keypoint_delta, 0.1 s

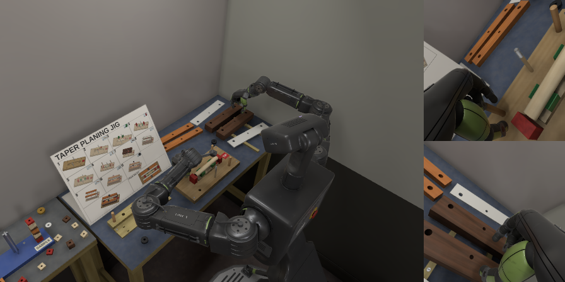R 212 1068 1390, 0 100 0, -75 0 66, 27, tips 15 18 124, 15 76 125, 7 43 74, -10 40 66, -21 39 60. L -39 1137 1000, -1 100 0, 40 0 -91, 19, tips 15 -23 124, 15 -71 125, 6 -44 78, -10 -40 66, -22 -39 60. Base. Camera 1204, 5 68 73, 100 -7 0

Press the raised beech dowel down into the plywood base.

R500500500496500504502500498t500499500i500500500l500500500 L499472500504499495501499503t500500500i500500500m500500501r500500499l501500500
